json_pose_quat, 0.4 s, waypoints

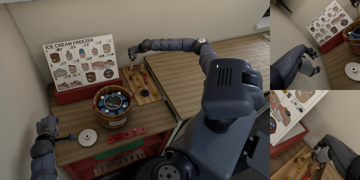R 692 -361 216, 6 -1 -100, 98 -17 6, 0, tips 15 38 124, 16 54 125, 7 45 63, -10 43 56, -22 42 51. L 590 314 296, 29 -18 -94, -80 49 -34, 32, tips 14 -24 124, 24 -70 125, 6 -71 125, -10 -40 66, -21 -39 60. Base. Camera 105 395 1063, 36 -51 -78, -77 -64 6
{"right": {"position": [0.692, -0.361, 0.216], "rotation": [0.022, 0.765, 0.643, 0.018], "gripper": 0.000, "thumb": [0.015, 0.038, 0.124], "index": [0.016, 0.054, 0.125], "middle": [0.007, 0.045, 0.063], "ring": [-0.010, 0.043, 0.056], "little": [-0.022, 0.042, 0.051]}, "left": {"position": [0.590, 0.314, 0.296], "rotation": [0.086, -0.483, 0.858, -0.151], "gripper": 0.032, "thumb": [0.014, -0.024, 0.124], "index": [0.024, -0.070, 0.125], "middle": [0.006, -0.071, 0.125], "ring": [-0.010, -0.040, 0.066], "little": [-0.021, -0.039, 0.060]}, "base": [0.000, 0.000, 0.000]}

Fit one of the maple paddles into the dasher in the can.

{"right": {"position": [0.677, -0.311, 0.283], "rotation": [0.016, 0.602, 0.798, 0.024], "thumb": [0.016, 0.045, 0.121], "index": [0.017, 0.048, 0.123]}, "left": {"thumb": [0.015, -0.024, 0.124], "index": [0.024, -0.071, 0.125], "little": [-0.022, -0.039, 0.059]}}
